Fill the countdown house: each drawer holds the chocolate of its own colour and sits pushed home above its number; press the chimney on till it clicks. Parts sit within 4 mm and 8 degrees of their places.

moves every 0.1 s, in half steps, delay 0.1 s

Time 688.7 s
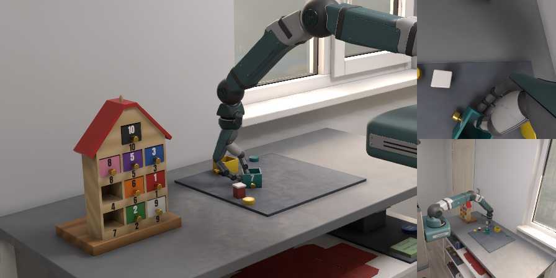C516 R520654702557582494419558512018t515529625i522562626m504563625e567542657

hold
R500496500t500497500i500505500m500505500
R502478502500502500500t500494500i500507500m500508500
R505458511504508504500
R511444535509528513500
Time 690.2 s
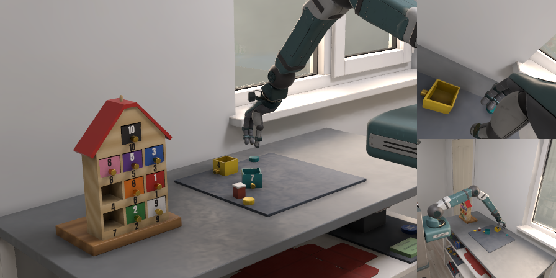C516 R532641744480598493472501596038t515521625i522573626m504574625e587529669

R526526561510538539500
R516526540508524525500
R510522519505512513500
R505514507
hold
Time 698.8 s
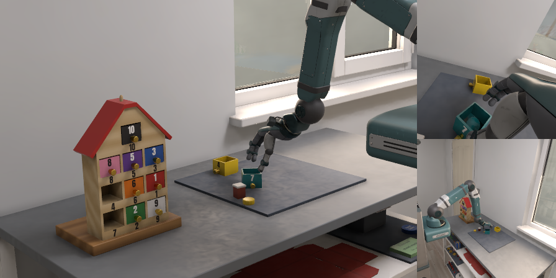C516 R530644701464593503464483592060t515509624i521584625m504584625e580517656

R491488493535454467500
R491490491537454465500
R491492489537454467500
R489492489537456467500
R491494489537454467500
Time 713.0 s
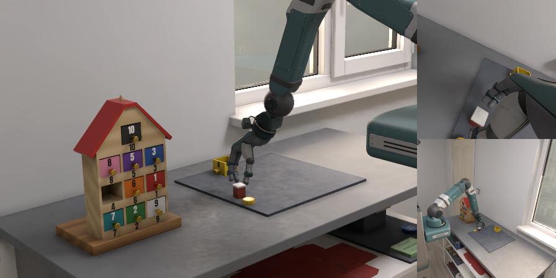C516 R517651679485596476451514586048t515515624i521578626m504578626e571517646

R498536502
R500522500t500506501i500493500m500494500
R502510500t500512501i500487500m500487500
Ri500487500m500487500
Rt500512500i500491500m500488500
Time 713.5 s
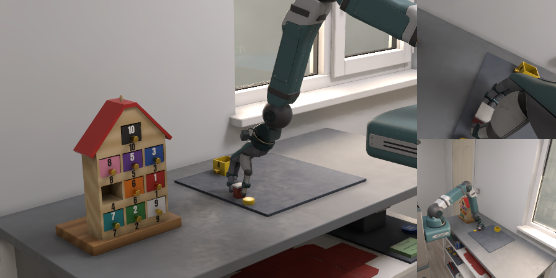C516 R517656679485596476451514586027t515525625i521567626m504567626e569521648

R500500500t500505500i500493500m500494500
Rt500501499i500498499m500499499
Rt500505498i500496498m500498498
Rt500507498
R500496500
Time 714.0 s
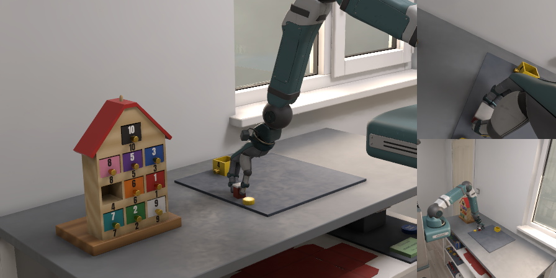C516 R517656679485596476451514586021t515527624i521563625m504564625e569521648

R502482500
R510466499498502500500
R535458495496512502500
R557458493491522505500
R577474491489530507500
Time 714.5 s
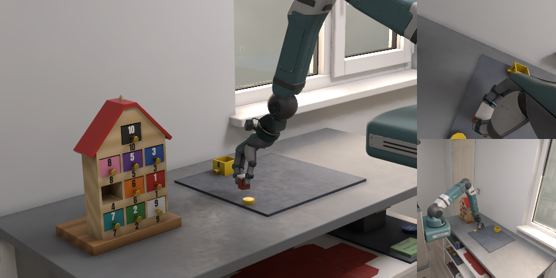C516 R523648678481595474459516590021t515528624i522563625m504564625e574513646

R589494488487536507500
R591510489487536507500
R585518490487534507500
R565528492489528505500
R545534494494518501500
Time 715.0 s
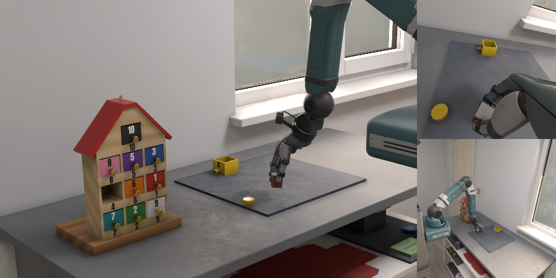C516 R543649675467590473485523596021t515528624i522563625m504564625e580509649

R524532498498508500500
R510524501t501504499
R502512502500502500500t500501500i500499500m500499500
Rt500499500i500501500m500501500
R500500500500500500500t500497500i500503500m500504500
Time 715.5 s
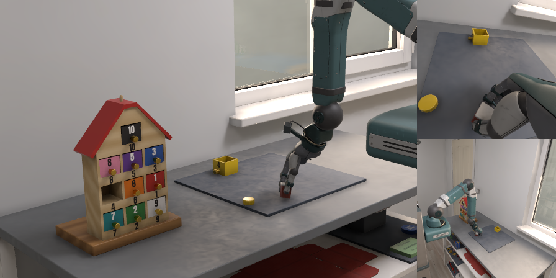C516 R548655675464589473491525596022t515527625i522564625m504564625e579515653

Rt500495500i500505500m500506500
Rt500488500i500514500m500513500
Rt500490500i500512500
Rt500494500
hold
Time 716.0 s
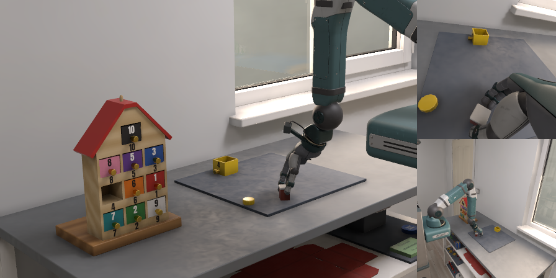C516 R548655675464589473491525596048t515515625i522578625m504578625e579515653

hold
R500498500
R502480500
R502462500
R500460500
R500468500
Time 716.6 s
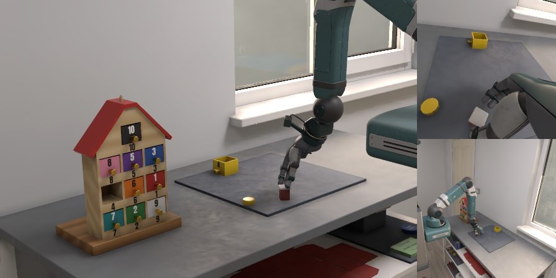C516 R548649675464589473491525596048t515515625i522578625m504578625e582509651

R498482500
hold
hold
hold
R495492516496506500500t500513500i499488500m500488500
R485482535492514501500
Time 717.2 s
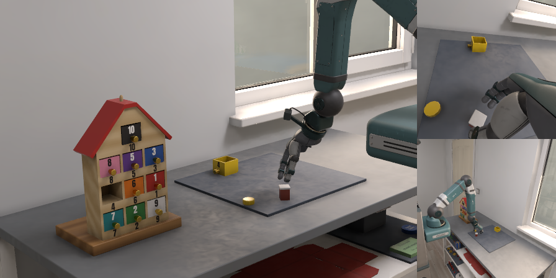C516 R548647675464589473491526596047t515516625i522578625m504578625e584507649

R472476564486526503500t500512500i500488500m500488500
R461474589480538502500t500504499i500498499m500498499
R456476604478544504500t500503500i500497500m500497500
R453480610478544504500t500502499i500498500m500498500
R453488612478546502500t500501500m500498500
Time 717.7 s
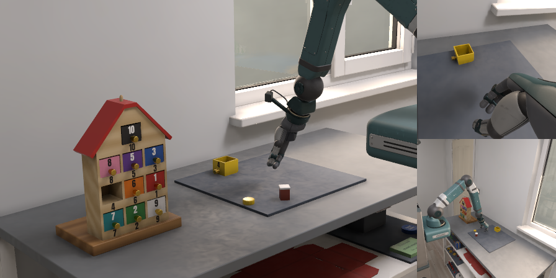C516 R539641693455584471516539590022t515529624i521566625m504566625e586507652

R451494612478546502500t500503499
R451502610480546500500t500500501
R454506608480544500500t500499500
R459512595484538500500
R467516575488530501500
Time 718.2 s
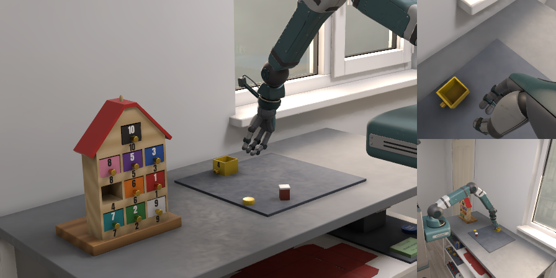C516 R523640726442578477553557563019t515530624i521563625m504564625e581528664

R480516546494518499500
R492516523498510500500
R497510510
hold
hold
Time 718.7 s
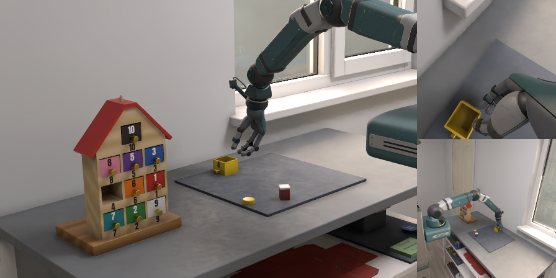C516 R519644734440577480560560552019t515529624i521563625m504564625e579538667

hold
R491492509
R482492518502500500500
R480522520
R485552515
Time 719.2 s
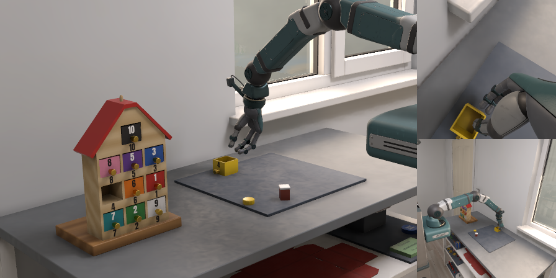C516 R516645738439577481560560553019t515529624i521563625m504564625e578543668

R491554507
R496536504
R500516500
hold
hold
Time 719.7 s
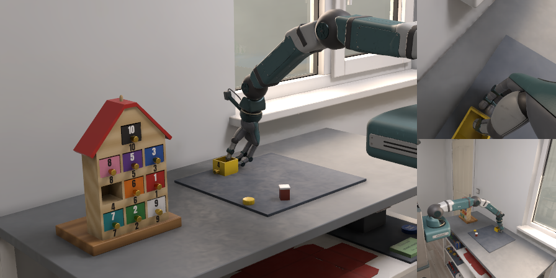C516 R515653739439577481560560553019t515529624i521563625m504564625e577551669

R500500500500500500500t500504500i500496500m500495500
hold
Rt500504500i500496500m500495500
Rt500503500i500495500m500495500
Rt500503500m500495500
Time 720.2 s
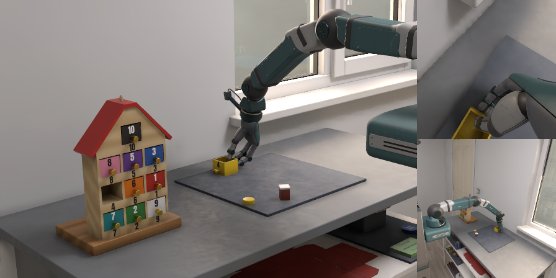C516 R515653739439577481560560553010t515534624i521558625m504558625e577551669

Rt500504500i500495500m500495500
Rt500504500i500495500m500495500
Rt500499500i500495500m500495500
Rt500501499i500499499m500499499
hold
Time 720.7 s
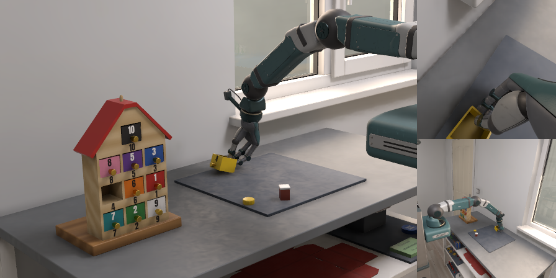C516 R515653739439577481560560553003t515535624i521553626m504552626e577551669

R500496500t500505499i500499499m500499499
R500478500t500504500
R500460500
R502458500
R500468500
